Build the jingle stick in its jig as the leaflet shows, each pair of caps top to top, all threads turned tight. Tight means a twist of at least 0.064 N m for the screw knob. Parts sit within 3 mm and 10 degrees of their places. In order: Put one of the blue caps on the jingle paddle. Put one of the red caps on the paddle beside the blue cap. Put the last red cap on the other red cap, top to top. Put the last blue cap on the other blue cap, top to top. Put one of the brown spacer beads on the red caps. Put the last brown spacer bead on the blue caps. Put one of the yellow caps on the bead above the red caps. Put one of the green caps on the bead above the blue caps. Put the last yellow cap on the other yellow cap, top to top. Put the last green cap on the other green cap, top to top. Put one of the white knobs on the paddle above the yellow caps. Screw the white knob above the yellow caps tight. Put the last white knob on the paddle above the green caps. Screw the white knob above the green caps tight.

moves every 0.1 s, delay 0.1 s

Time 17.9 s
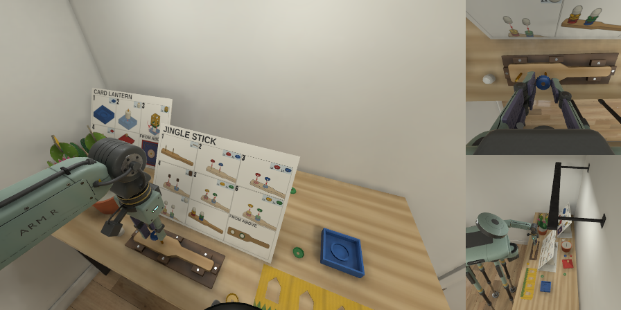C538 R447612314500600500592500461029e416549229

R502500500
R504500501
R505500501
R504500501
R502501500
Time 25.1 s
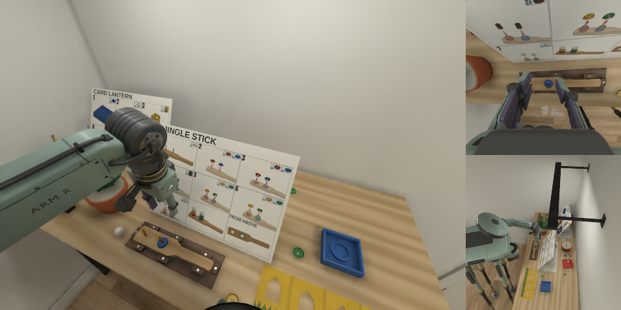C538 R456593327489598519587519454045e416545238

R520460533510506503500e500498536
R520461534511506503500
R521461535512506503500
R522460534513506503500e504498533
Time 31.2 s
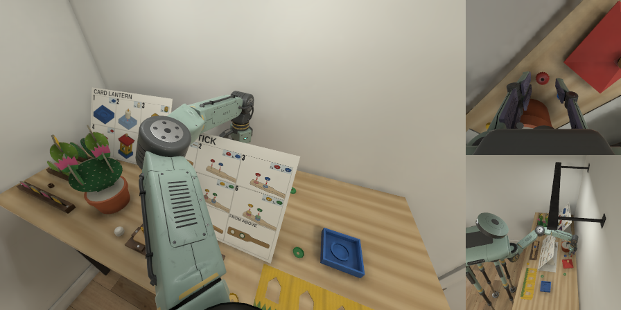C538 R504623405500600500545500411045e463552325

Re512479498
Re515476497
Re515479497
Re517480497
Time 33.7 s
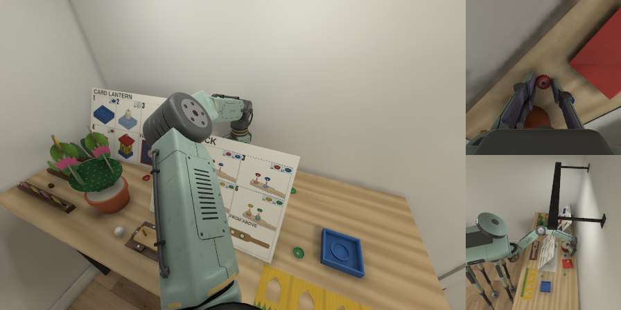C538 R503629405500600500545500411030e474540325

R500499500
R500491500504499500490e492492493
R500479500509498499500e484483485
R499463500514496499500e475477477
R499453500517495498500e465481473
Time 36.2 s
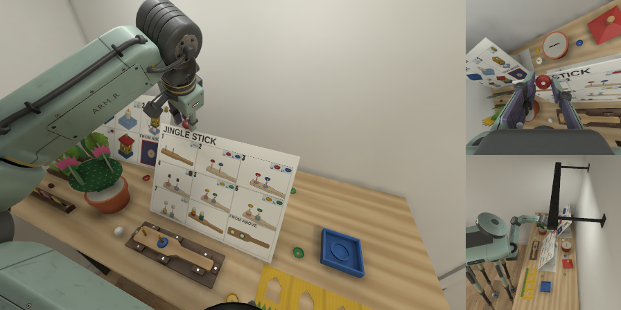C538 R465558359485585550575543449029e418547271

R469530460487494498500e492500459
R469531461488494498500e492506460
R470532463490494498500e494507459
R471536464491494498500e497505456
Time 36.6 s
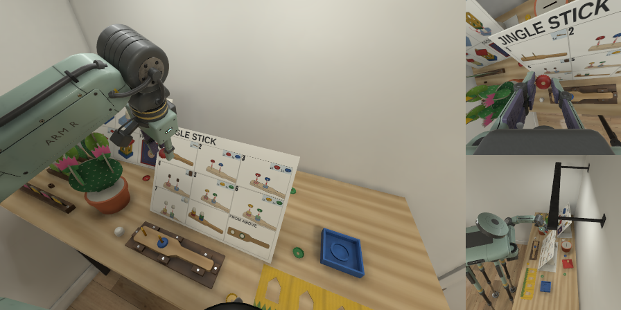C538 R452570343484593534580532450029e414549254

R473537466493494498500e498510460
R475539468494495498500e497520466
R478543473493495497500e496525473
R481546476491494495500e497524479
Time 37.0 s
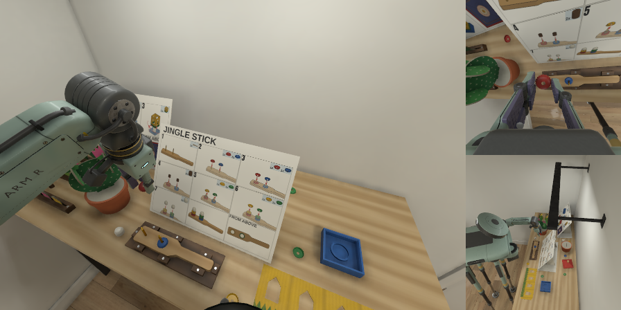C538 R441586328484596523585525454029e413555237

R487544482490494493500e497522490
R492541488489495491500e497518499
R496531494489496491500e499501504
R499522497491497493500e501490505
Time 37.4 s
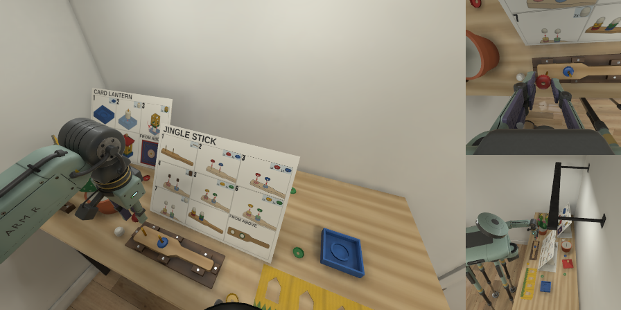C538 R435604320493599508590509458029e412565231

R500513499495498496500e501492503
R500508500
R500505500
R500503500
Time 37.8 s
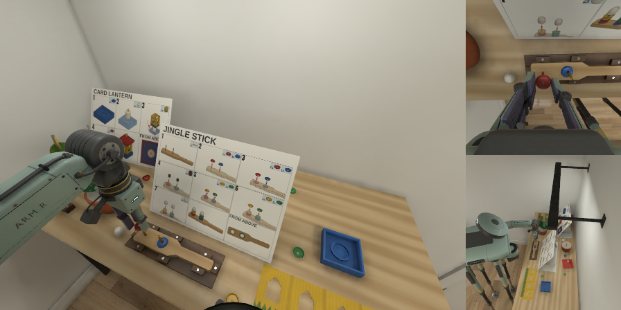C538 R434611319501600499592499461029e412562233

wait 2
R500500500
R500501500
R500503501
R500504501
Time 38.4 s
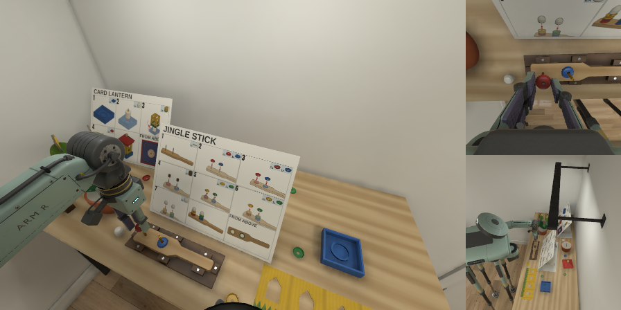C538 R434612319500600500592499461029e412563233

R500505500
R500505500
R500506500
R500506500
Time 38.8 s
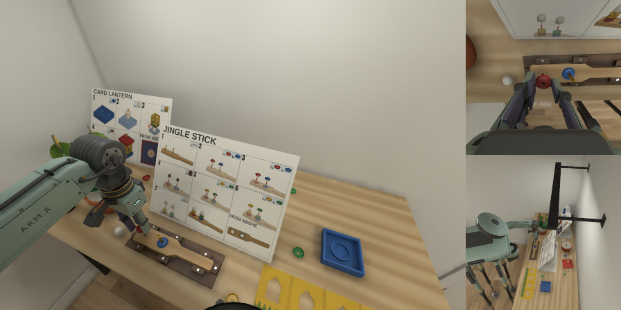C538 R434614319500600499592499461029e411564233

R500506500
R500505500
R500505500
R500505500
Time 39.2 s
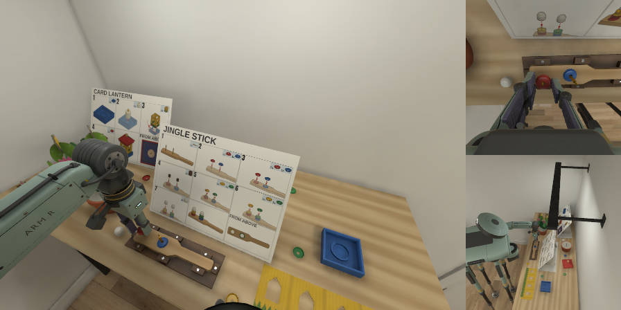C538 R434617319500600499592499461029e411565233

R500506500
R500506500
R500506500
R500506500
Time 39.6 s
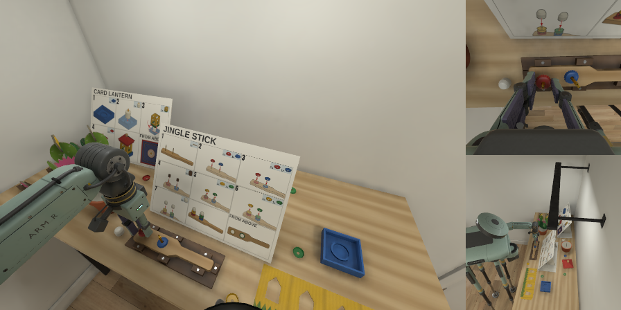C538 R434619319500600500592499461029e411567233

R500506500
R500505500
R500505500e500499499
R500505500
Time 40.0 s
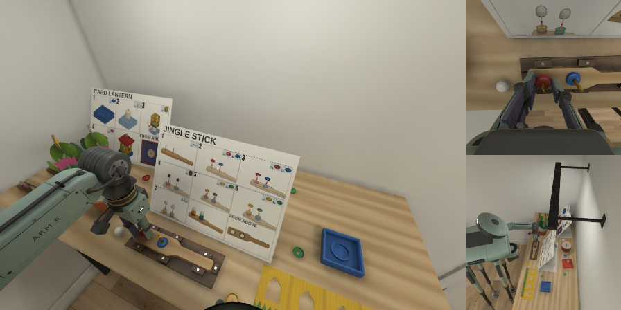C538 R434621319500600499592499461029e411568233

R500505500
R500504500
R500503500500500500512
hold
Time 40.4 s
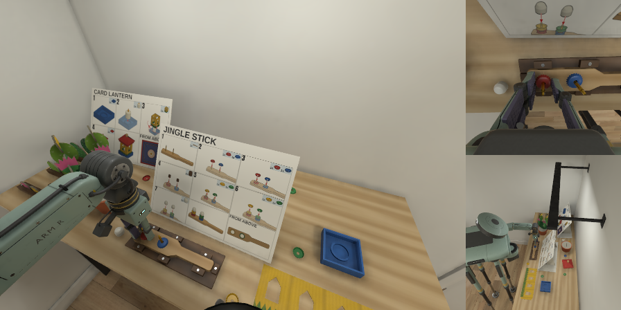C538 R434624319500600499592499461029e411568232

hold
hold
hold
hold
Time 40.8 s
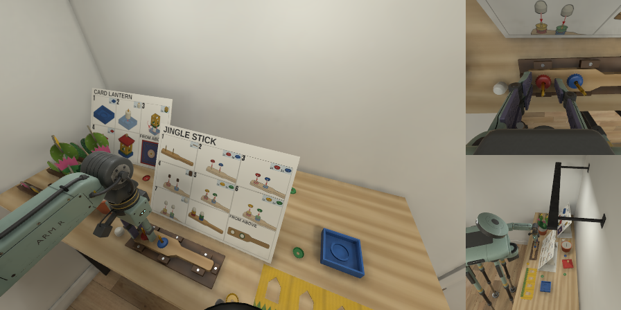C538 R434624319500600499592499461042e411569232

R500492500
R500483500500499501504
R500470500501493501500
R502462502503486502500e504477498
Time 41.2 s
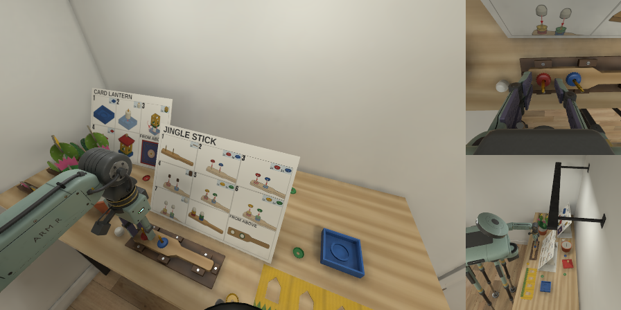C538 R434619319500600500593500462043e411565233

R505458508504483503500e505471504
R509457515505482503500e506469512
R512459522505482503500e505471518
R515462525506483502500e507471521
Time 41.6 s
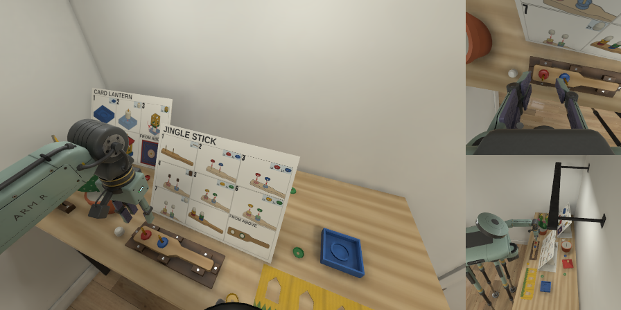C538 R436603323495600505598505483046e413556234

R517465528507483501500
R518466530508482501500
R518468531508483500500e506484528
R519469532508483499500e504491532
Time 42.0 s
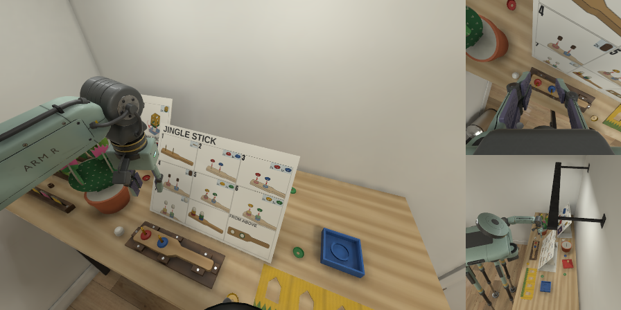C538 R443588334490599512599508510046e416544244

R518470532508483499500e503498535
R517469533509483498500e505498534
R513467533509483497500e506499534
R508465532509483497500e508497532
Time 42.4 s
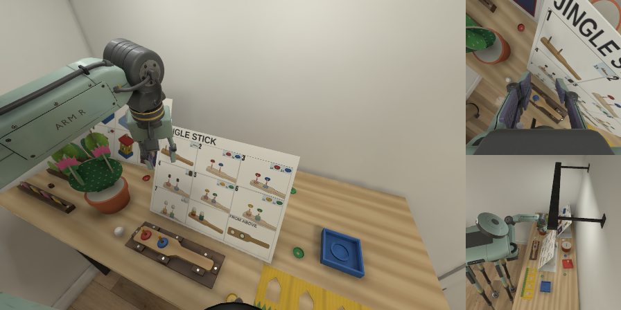C538 R450575348488597521593504535046e418541259

R503465531509484497500
R497464530509484498500
R490462527509483498500e511492520
R484463525509483498500e509495518
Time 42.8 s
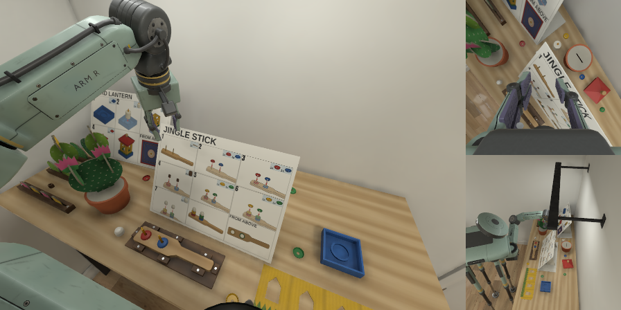C538 R452559362485594530582495557046e422538270

R477464523509483498500e510491512
R472465519508483498500e511485506
R469467516508484498500e510488505
R465468514507483498500e508495512
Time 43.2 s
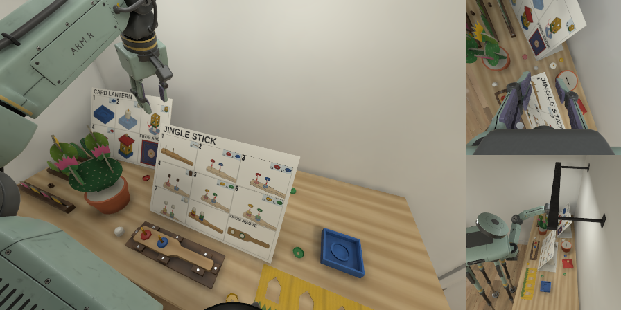C538 R443544371480591536565485574046e427534276

R464476512504483497500e509498516
R464487511501483496500e510496516
R466501510499483495500e509498514
R469514509497483494500e506503514
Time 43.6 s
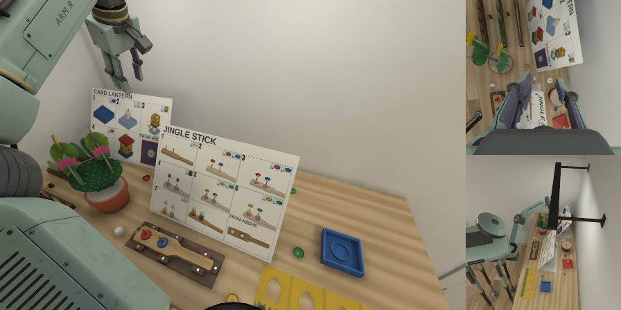C538 R426533377476591535541477588046e432531284

R474529508497484493500e499511511
R478540507497483493500e493517508
R483545504497483493500e490521505
R487547503497483493500e490519502
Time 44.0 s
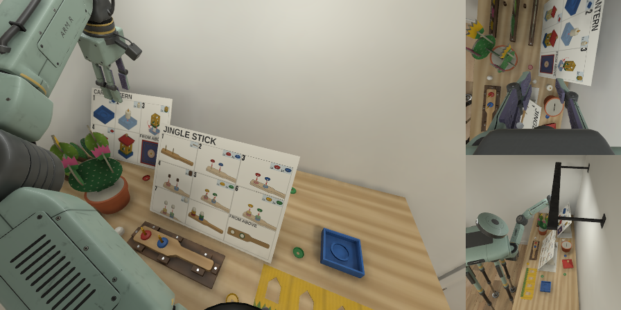C538 R417544379478594526519478596046e431535287

R490548502497483494500e491518501
R493548502497483494500e492518502
R495548501497483494500
R496548501497483494500
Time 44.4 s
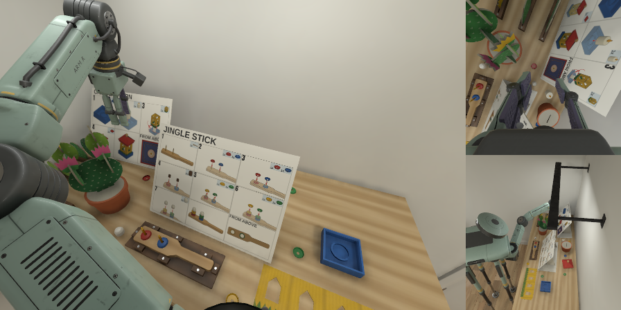C538 R412564380482597517492482598046e427543288

R496548501497483494500
R497549501496482495500e495523505
R498546500496483496500e497518507
R499542500496483496500
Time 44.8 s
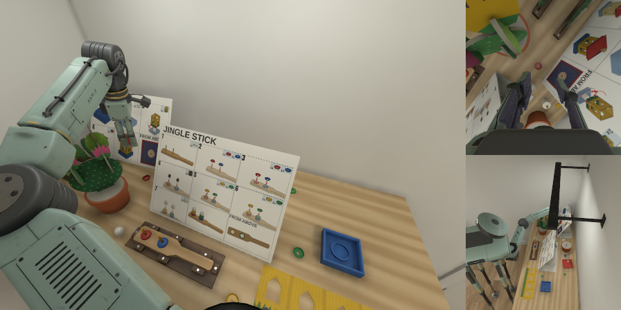C538 R411587381487599507463489592046e424555291

R499540499496482496500
R499535500495482496500
R500531499495483497500
R501527499495483497500
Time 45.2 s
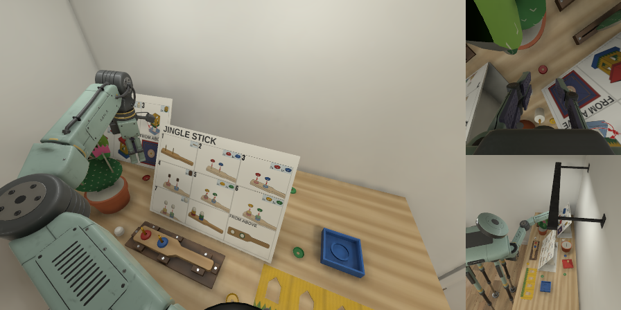C538 R410602381492600499442497581046e424562294

R500520499496482498500
R500512500497483499500e505501509
R500506500498490500500e503500503
R500502500e501499501
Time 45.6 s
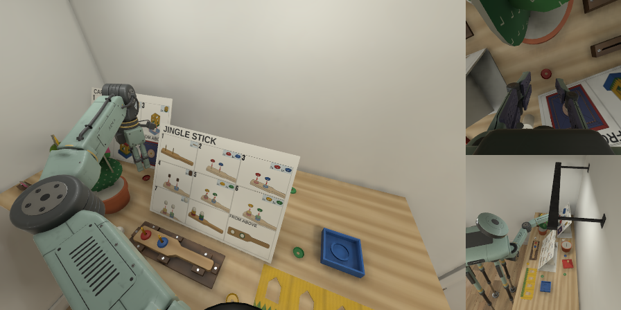C538 R410611380497600491423503564046e426566298

R500501500500500500500
hold
hold
hold
Re501489500
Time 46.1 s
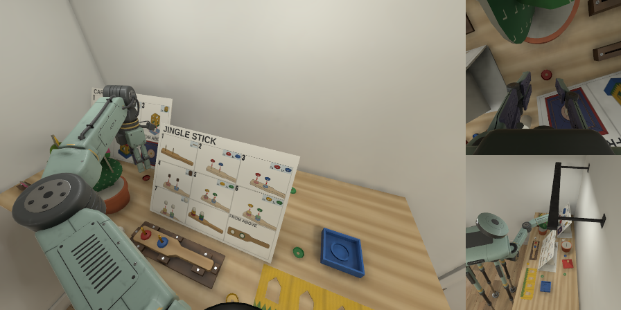C538 R410611380497599490422504562046e426565298

Re503478498
R500499500e504474497
Re505477498
Re508475500
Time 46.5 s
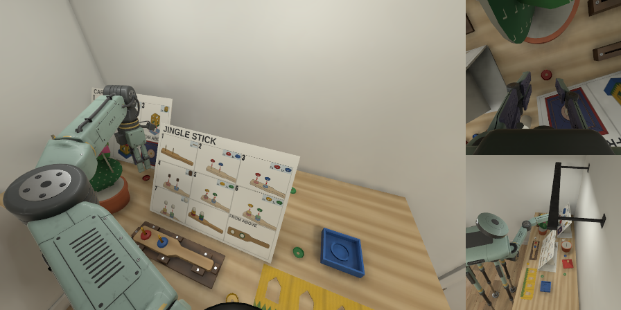C538 R410611380496599490422503562046e427559298

Re510475501
Re511476502
Re512477502
Re513479504
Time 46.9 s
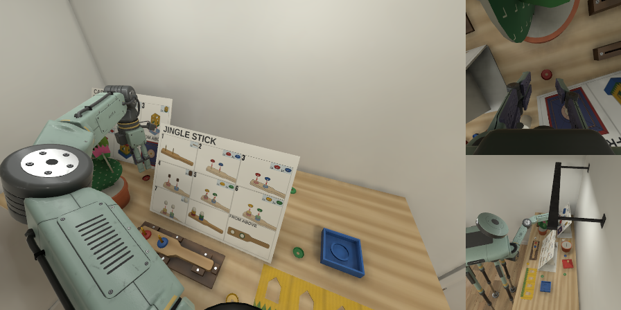C538 R410611380497599490422503562046e432546298

Re514480505
Re515482506
Re516483506
Re515486506
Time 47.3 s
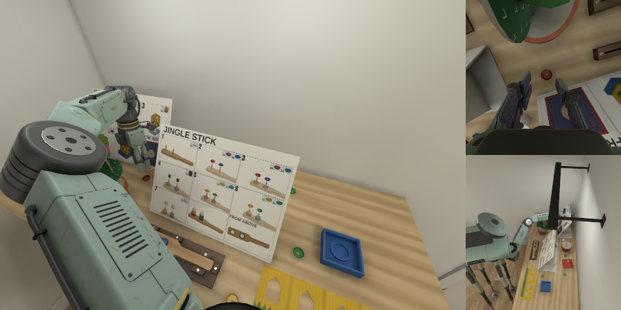C538 R410612380497599490422504562046e437540300

hold
hold
hold
R500505502
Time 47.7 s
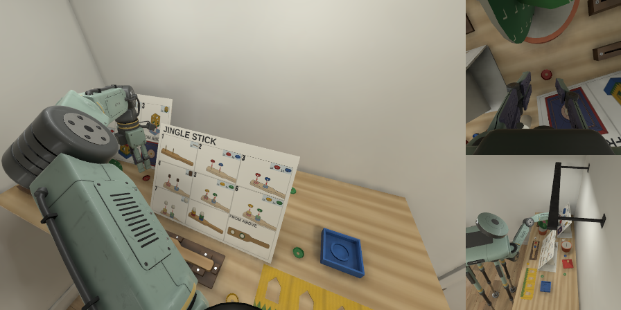C538 R410611380497599490422503562046e441537302

R499511504
R498517505e493515503
R498521504e490519502
R498522502e489518500
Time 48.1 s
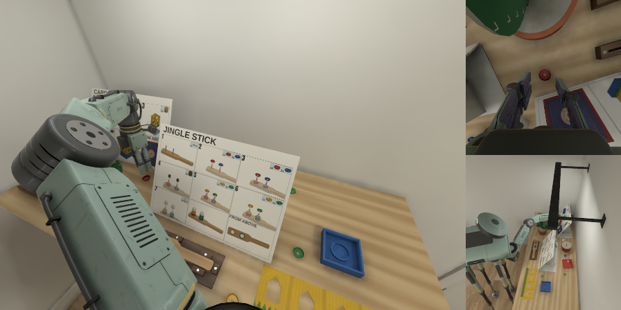C538 R410618382497599490422504562046e438542303

R500519501e491514499
R500513500e492511498
R500508500e495507498
Re497504499
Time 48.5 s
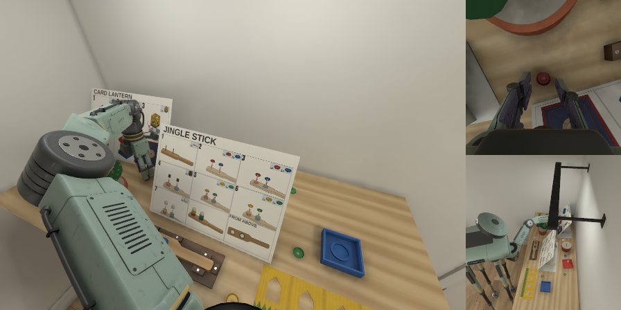C538 R410624382497599490422504562046e435547302

hold
hold
hold
Re503496501
Re507492504
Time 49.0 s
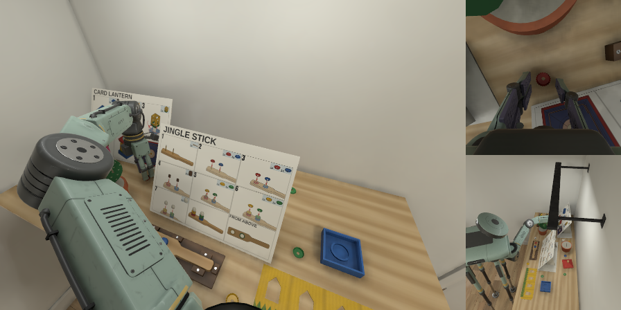C538 R410624382497599490422504562046e435547302

Re511489505
Re512488506
R500500500e513489506
Re512491506
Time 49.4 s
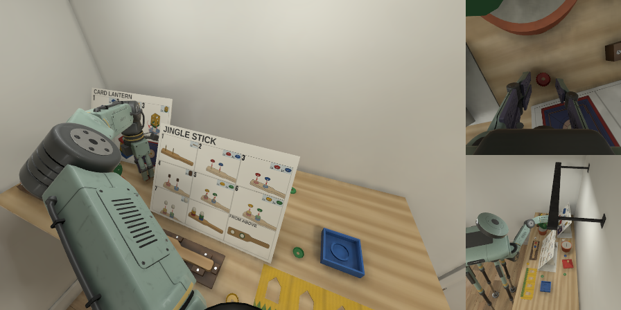C538 R410624382497599490422504562046e440543305

hold
hold
hold
R500501500500500500496
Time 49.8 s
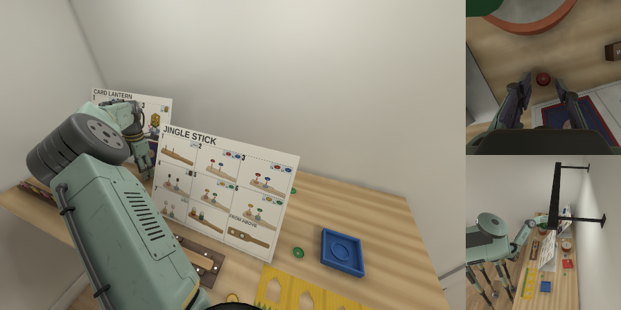C538 R409624382497599490422503562046e442541306

R500502500
R500504499
R500505499e495504498
R500506500e493506497
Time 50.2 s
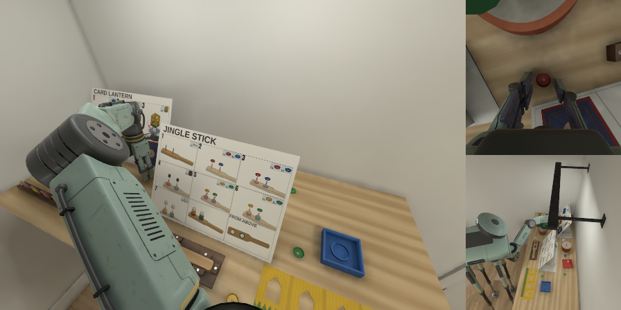C538 R410625382497599490422504562042e441542305

R499506500e494506498
R499505500e495506499
R500505500e496505499
R500506500e496505498
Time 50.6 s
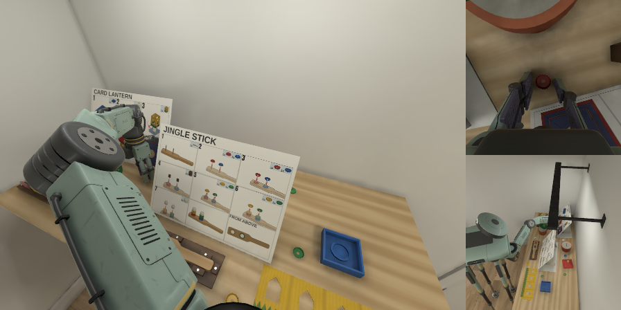C538 R409628382497599490422503562042e439544305

R500506500e496505498
R499505500e496505498
R500500500e501499500
hold
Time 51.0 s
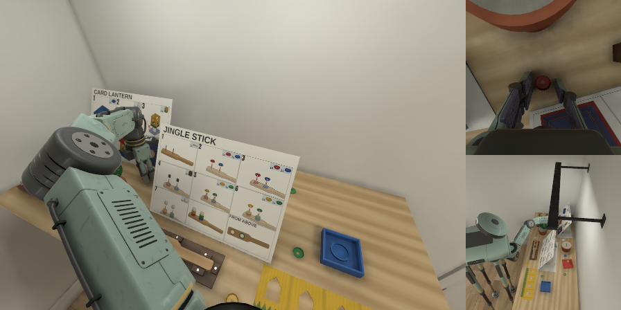C538 R409629382496600491422503562041e437546304

hold
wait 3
R500500500500500500482
hold
hold
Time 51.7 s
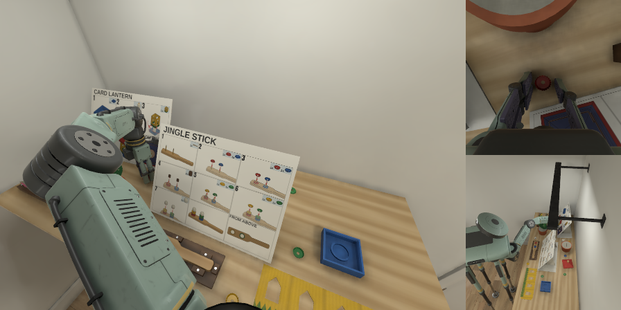C538 R409629382497599490422503562040e438545304

hold
hold
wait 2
R500500500500500500490
hold
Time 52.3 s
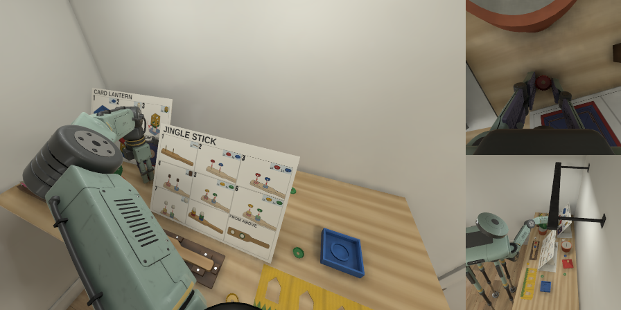C538 R409629382497599490422503562030e438545304

hold
hold
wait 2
Re493507496
Re487514493
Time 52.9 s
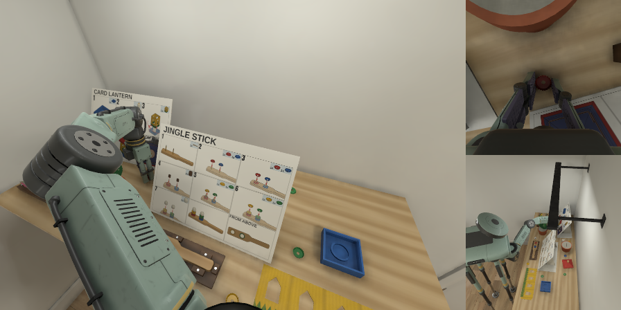C538 R409629382496599490422503562029e438545304

Re485517492
Re487517493
Re487519494
Re488521494
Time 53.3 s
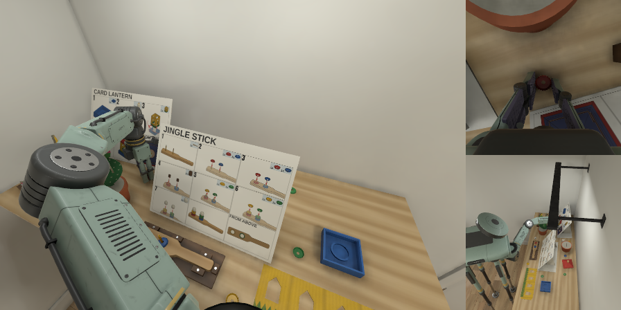C538 R410629382497599490422503562029e431554301

Re490520496
Re491522496
R500496500e494516497
R500488500
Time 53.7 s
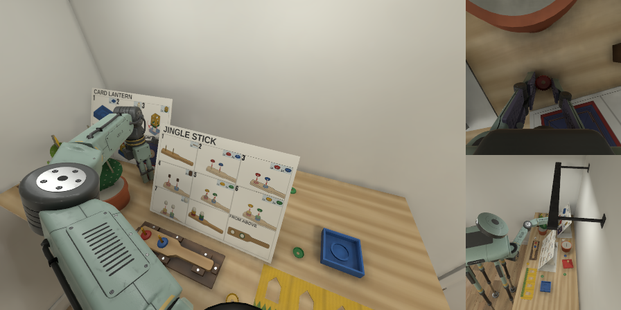C538 R409629382497599490422503562029e428560299

R500474500
R500460499
R500452500
R500448500500502500500e510477504
